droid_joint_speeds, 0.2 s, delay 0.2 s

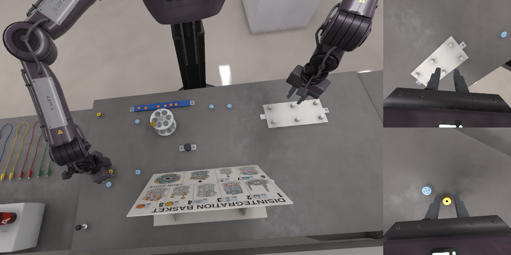R joints 83 44 -125 56 -53 16 -2, 545 -425 18, 0 0 -100, -93 -37 0, 33. L joints 111 68 -126 111 -71 1 -99, 420 337 157, 0 0 -100, -77 -64 0, 30. Torso joints 816. Base. Camera 746 -42 790, -40 -2 -92, 14 99 -9

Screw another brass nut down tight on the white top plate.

[0.00, -0.01, 0.00, -0.01, -0.01, 0.01, 0.00, 0.87, 0.00, 0.00, 0.00, 0.00, 0.00, 0.00, 0.00, 0.73, 0.000, 0.000, 0.000, 0.00]
